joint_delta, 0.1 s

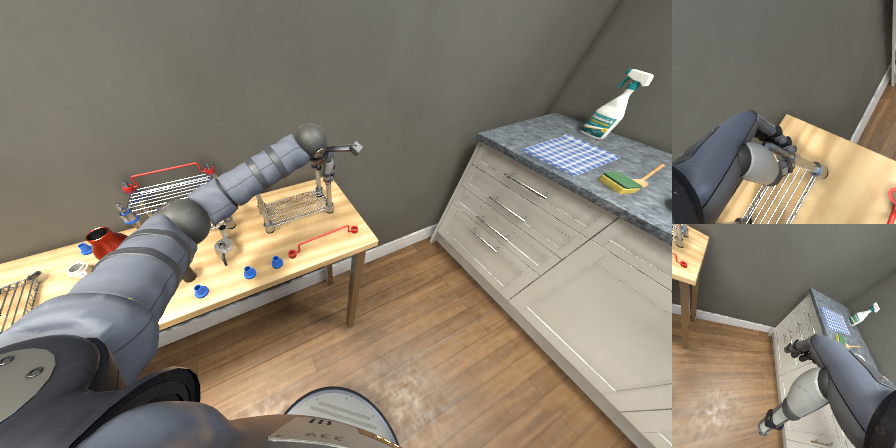R joints 104 110 -68 124 -78 85 -172, 331 -449 321, 0 0 -100, 99 14 0, 96, tips 15 -12 123, 21 106 124, 4 106 125, -13 107 122, -28 104 102. L joints 66 30 -58 83 35 -79 50, 694 184 146, 7 0 -100, -99 -14 -7, 2, tips 15 -36 124, 25 -55 126, 5 -51 123, -10 -43 56, -22 -42 51. Torso joints 725. Camera 128 19 576, 66 16 -74, 24 -97 0

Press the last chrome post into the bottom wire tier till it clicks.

R500501499500500499499500 L497500499500497503501498t500494498i498504499m500502500r500500500l500500500
